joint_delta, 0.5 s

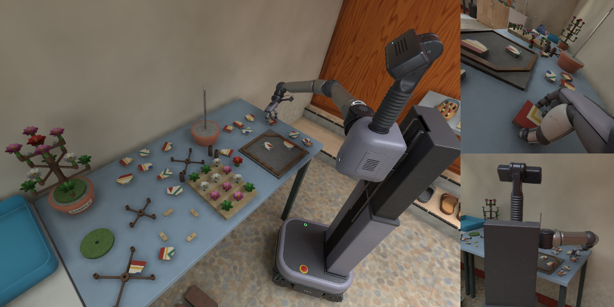R joints 88 76 67 58 -33 -73 -74, 429 -425 17, -25 24 -94, 70 71 0, 27, tips 12 11 105, 12 66 106, 5 36 62, -8 34 55. Torso joints 725. Base. Camera 409 789 867, 15 -70 -69, -97 -26 5

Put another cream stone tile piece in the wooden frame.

R615683523777354480632483t501517496i502484496m500500495r500500496 B500500500
